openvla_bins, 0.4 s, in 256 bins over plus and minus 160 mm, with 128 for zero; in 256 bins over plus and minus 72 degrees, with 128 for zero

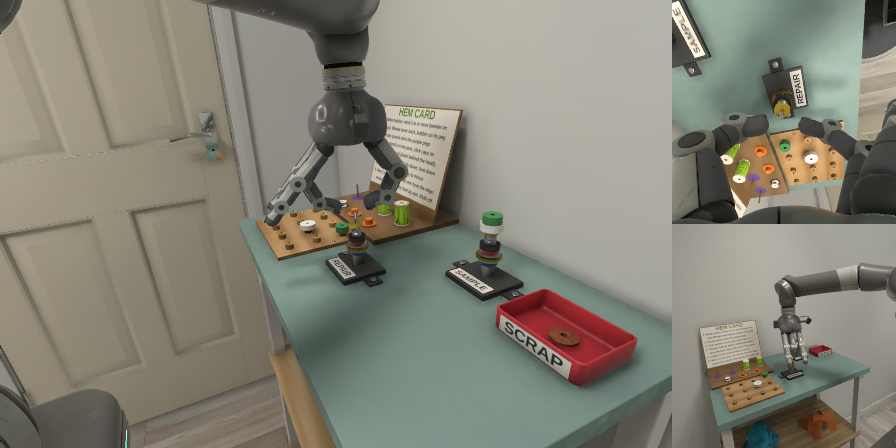R 27 -24 563, 8 92 38, -99 12 -7, 34, tips 0 -30 158, 30 123 158, 0 27 160, -30 123 159. Base. Camera 300, -8 -92 -38

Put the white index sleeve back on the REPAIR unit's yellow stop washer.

94 103 175 127 118 124 57 128 128 128 128 128 128 128 128 128 128 128 127 128 128 128
